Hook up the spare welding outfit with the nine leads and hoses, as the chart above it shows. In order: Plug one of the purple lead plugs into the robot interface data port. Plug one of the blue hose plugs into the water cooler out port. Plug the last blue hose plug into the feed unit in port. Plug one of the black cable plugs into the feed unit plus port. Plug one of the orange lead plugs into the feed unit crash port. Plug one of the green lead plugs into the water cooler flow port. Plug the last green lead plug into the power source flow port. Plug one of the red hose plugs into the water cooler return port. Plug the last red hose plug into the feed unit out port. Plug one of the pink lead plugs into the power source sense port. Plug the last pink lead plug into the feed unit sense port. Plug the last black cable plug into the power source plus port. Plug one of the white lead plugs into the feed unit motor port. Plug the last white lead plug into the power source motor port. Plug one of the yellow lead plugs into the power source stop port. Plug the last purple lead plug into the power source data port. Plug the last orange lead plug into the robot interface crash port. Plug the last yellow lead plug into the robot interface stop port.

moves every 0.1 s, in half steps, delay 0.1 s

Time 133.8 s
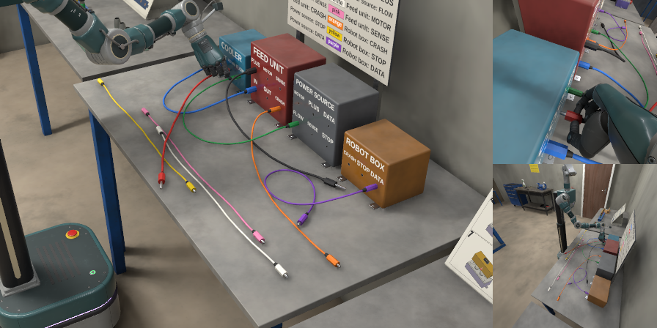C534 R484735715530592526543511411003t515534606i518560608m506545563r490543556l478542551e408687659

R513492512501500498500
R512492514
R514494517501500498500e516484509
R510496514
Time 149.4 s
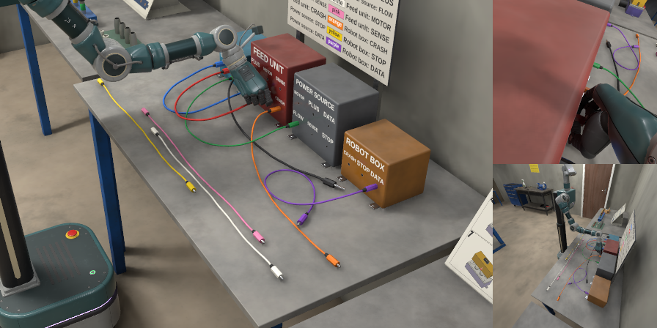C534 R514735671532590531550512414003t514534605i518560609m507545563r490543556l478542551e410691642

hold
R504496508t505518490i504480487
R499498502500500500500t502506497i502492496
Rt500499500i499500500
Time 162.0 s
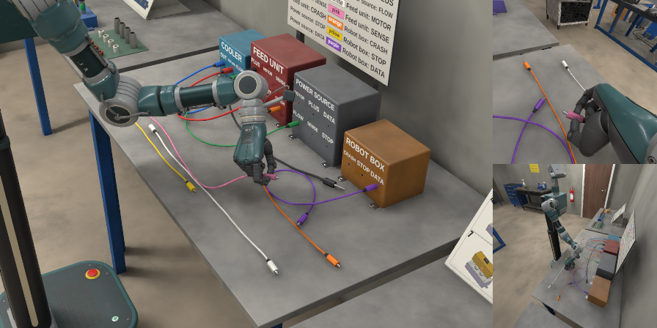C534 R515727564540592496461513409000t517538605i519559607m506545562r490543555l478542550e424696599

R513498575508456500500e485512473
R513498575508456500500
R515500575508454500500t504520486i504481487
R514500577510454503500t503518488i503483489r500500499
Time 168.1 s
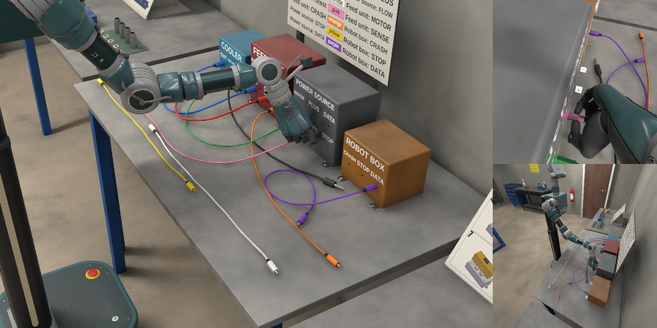C534 R541732621531586540538527412004t515535605i518562607m506545562r490544556l478542551e434690603

R457450470t501496500m500499502r500499502l500499501e470524476
R449462468t502496501i500501501m500499506r500499503l500499502e467528463
R450474470r500498506l501498505e468524467
R467488484m500500506r500499503l501499503
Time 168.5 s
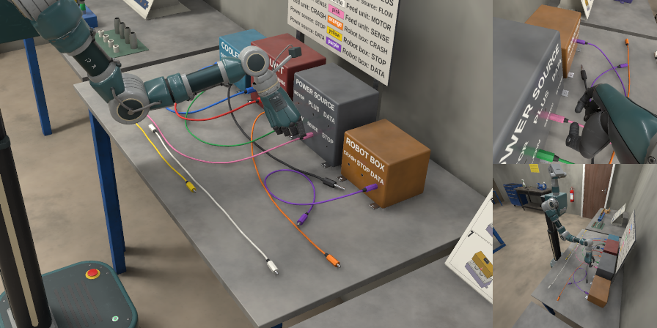C534 R532724614531586540538527412009t516530606i518565607m506544567r490542559l478541553e426695597

R486496498t501499500m500500506r500497504l501498505
Rt501499500r500499504l501499504
Rm500499504r500499505
R496494499r500500502
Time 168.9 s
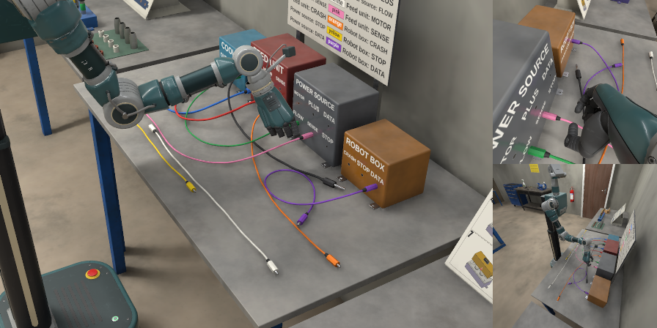C534 R530724614531586540538527412010t517529606i518565608m506544573r490540564l478539558e425696597

R484480491r500500502l500500501
R466468481
R439472467
R414484453
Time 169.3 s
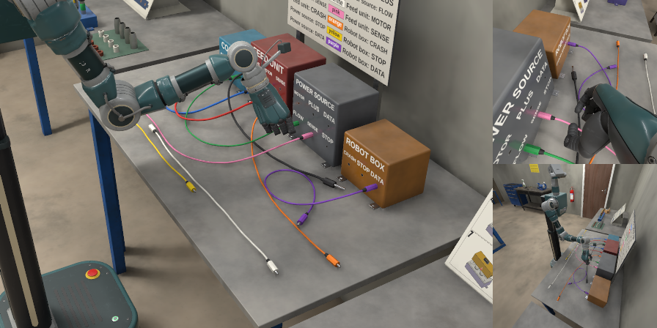C534 R525719611531586540538527412010t517529606i518565608m506543574r490540566l478539559e423697596

R402492445e424530446
R402494445e425526429
R404494444e421520437
R403494446e416512452
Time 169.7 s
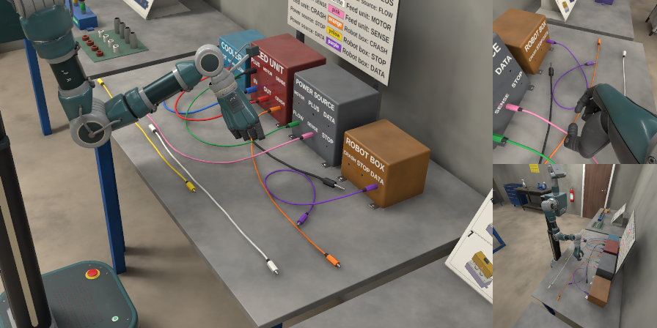C534 R503717598532586540538527412010t517529606i518565608m506543574r490540566l478539559e403704583

R408494452
R421494457
R451496475
R482500490
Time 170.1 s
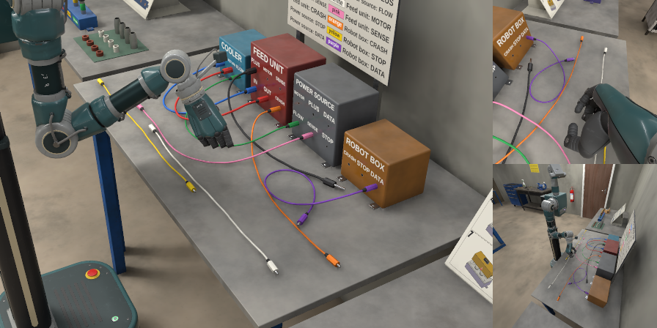C534 R487716590531586540538527412010t517529606i518565608m506543574r490540566l478539559e387705577

hold
hold
hold
R498498501
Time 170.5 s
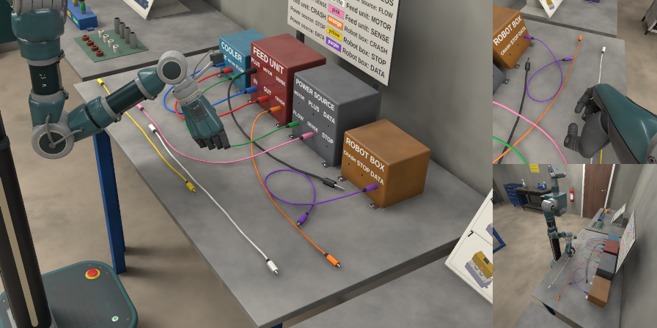C534 R487716589531586540538527412010t517529606i518565608m506543574r490540566l478539559e387705577

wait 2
R498502499496502499500
R498506499495504496500
R498508499491504495500
R498510499489504495500
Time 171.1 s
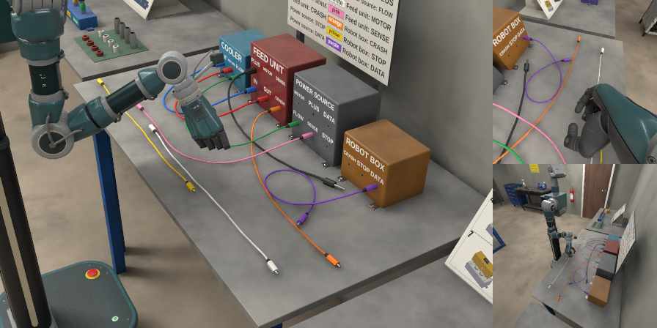C534 R487717589533587537537524410010t517529606i518565608m506543574r490540566l478539559e386704577

R498512499485506493500e492500493
R498510501484506491500e488498490
R498510501483506489500e486498492
R496510505479504485500
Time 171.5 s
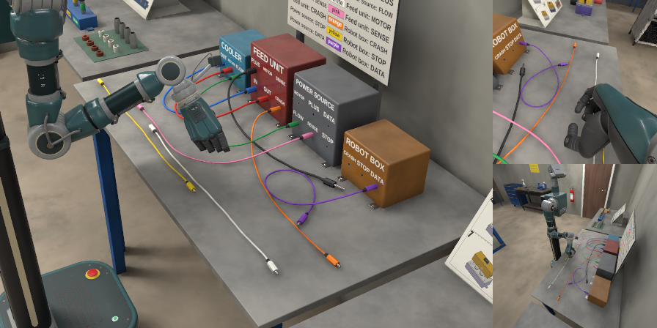C534 R487720589538588528535514407010t517529606i518565608m506543574r490540566l478539559e385704576

R497508510478502483500
R495506515477500480500
R493502523475496478500
R491500531475492474500
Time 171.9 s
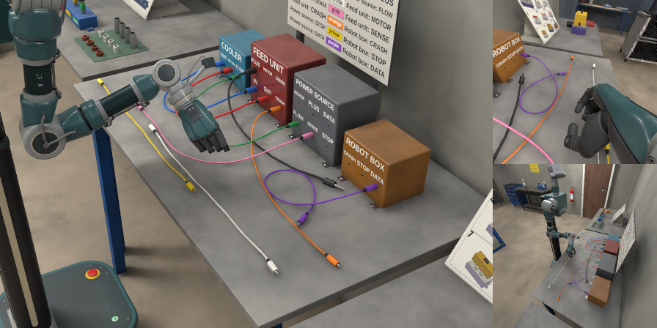C534 R488721589548587513533495406010t517529606i518565608m506543574r490540566l478539559e381704575

R488494540476488470500
R484490554476482468500
R483484572479476465500e476496489
R479476592485468460500e477496493
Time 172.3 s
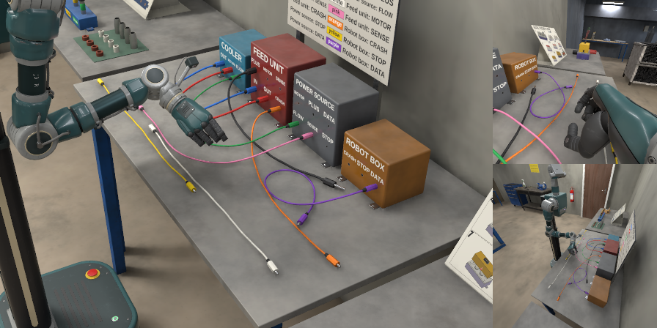C534 R486719599567574502538467414010t517529606i518565608m506543574r490540566l478539559e374703573

R473462617490458455500e480494492
R465444650500444450500e489496488
R457422684514428446500e503500489
R448406700530416448500e521504492
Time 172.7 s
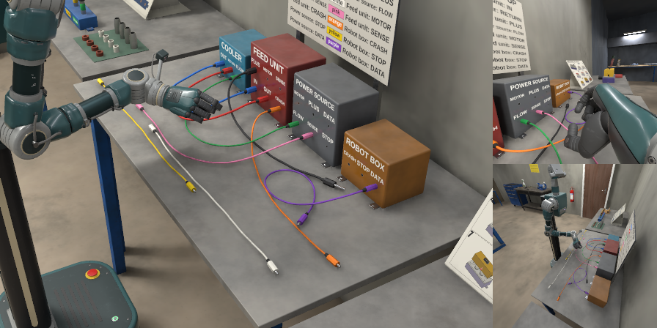C534 R482711623583552519548450428010t517529606i518565608m506543574r490540566l478539559e372702572

R443396692537410459500e538506493
R434392670538408470500e552508495
R424394648537408480500e562510496
R414402627531408488500e568508497
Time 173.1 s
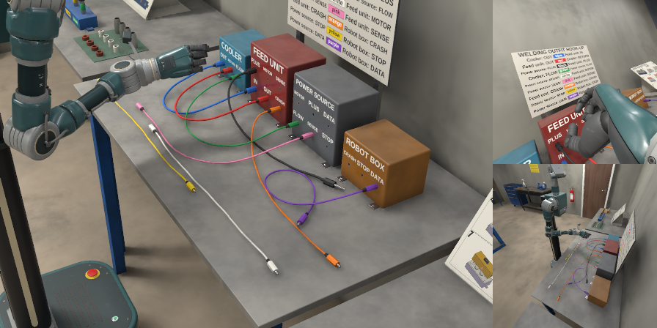C534 R468685669557513581572445457010t517529606i518565608m506543574r490540566l478539559e381704572

R406412605523408494500e572504497
R397426586513412500500e576502498
R391442570503414505500e578500498
R388460552492418506500e577496500
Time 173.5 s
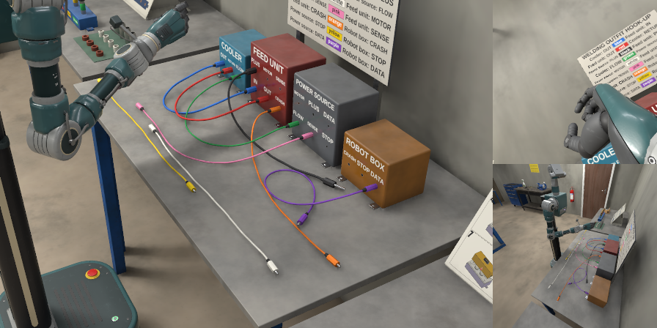C534 R445668692497499600584446502010t517529606i518565608m506543574r490540566l478539559e395704572

R390478534481424507500e575492500
R396498521470432508500e575490500
R403514509462438507500e577488502
R415532499453448505500e576484504
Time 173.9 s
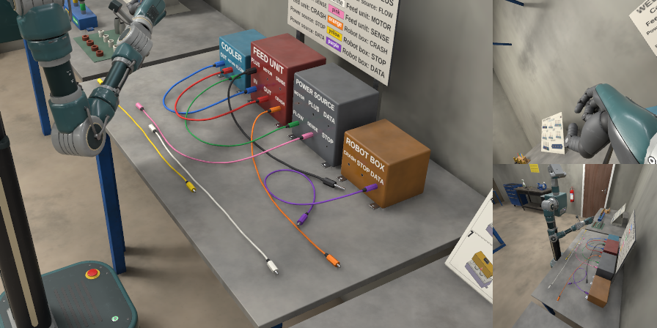C534 R423666699451510587575454547010t517529606i518565608m506543574r490540566l478539559e405703573

R427550493446458498500e577480507
R443566487439470494500e579476509
R465578483435484487500e580472511
R491584481437496481500e578466511
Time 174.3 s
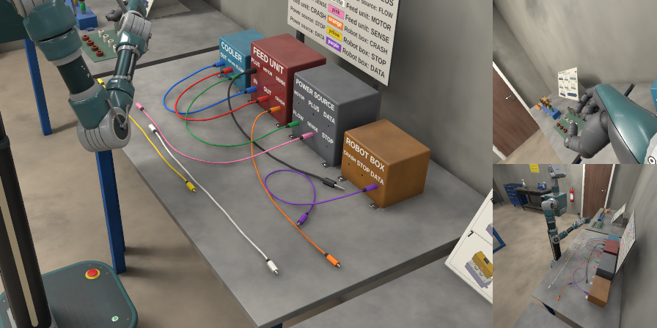C534 R406680696427541555554485583010t517529606i518565608m506543574r490540566l478539559e424698574

R515586479443508475500e574464512
R531578480452518471500e566464511
R543566482461522471500e557466511
R551552484469524472500e552468509
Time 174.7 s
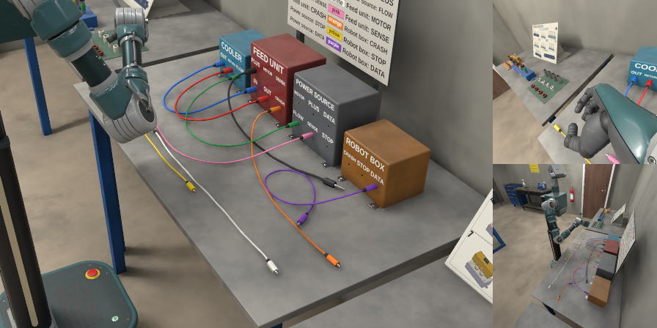C534 R409697692438568539559507581010t517529606i518565608m506543574r490540566l478539559e435693576

R553542484477524472500e545470509
R553532484483524474500e538472507
R550522486487522475500e532474505
R545514489492520479500e525476506
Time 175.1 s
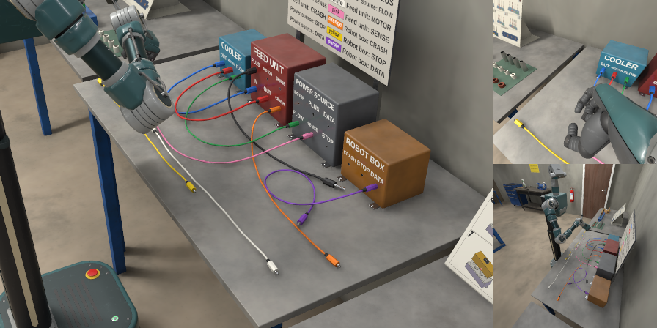C534 R423708688462586534575507565010t517529606i518565608m506543574r490540566l478539559e446685577

R538510491495518482500e522480504
R530506492496514486500e518486503
R520504496497510489500e511490503
R513500498498506493500e508492502
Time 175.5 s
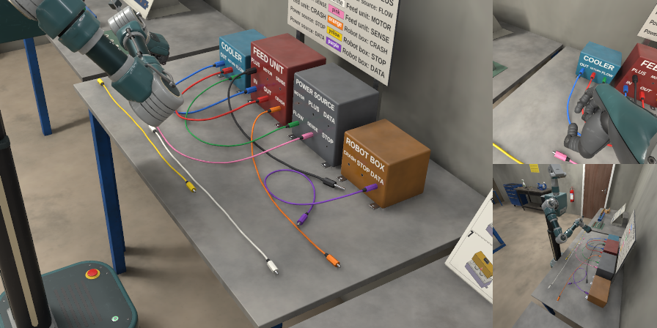C534 R431710686476591534583501556010t517529606i518565608m506543574r490540566l478539559e449682577

Re504496501
hold
R498500501501500498500
hold
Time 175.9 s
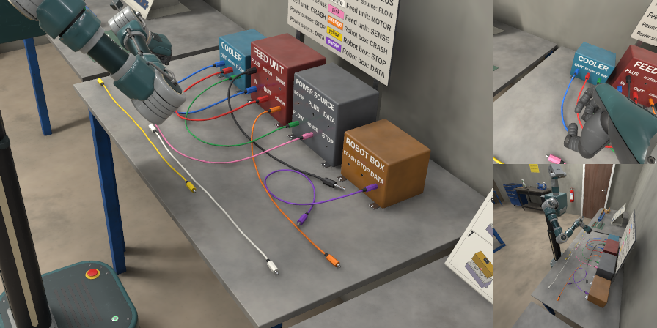C534 R433710685479592534584499554010t517529606i518565608m506543574r490540566l478539559e450681578

hold
R487518496499500502500t500498500i499502500
R476540489499500504500
R462566480500500506500
